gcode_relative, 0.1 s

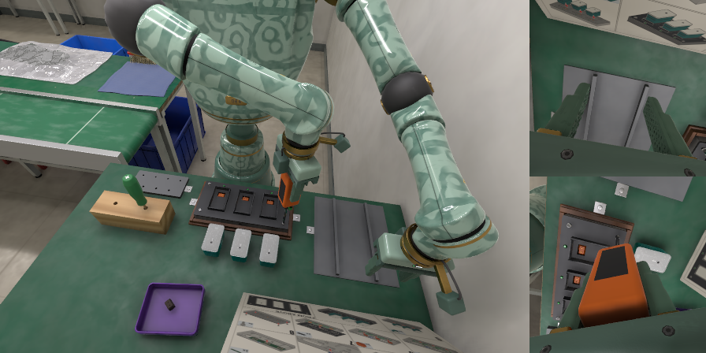R 399 146 199, 2 0 -100, 94 35 2, 42. L 562 348 141, -1 0 -100, -14 -99 0, 60. Base. Camera 736 70 636, -64 3 -76, -2 100 5

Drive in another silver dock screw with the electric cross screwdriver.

T1 G91 G1 X0.5 Y0.7 Z4.0 A0.1 B0.0 C0.4 S32.1
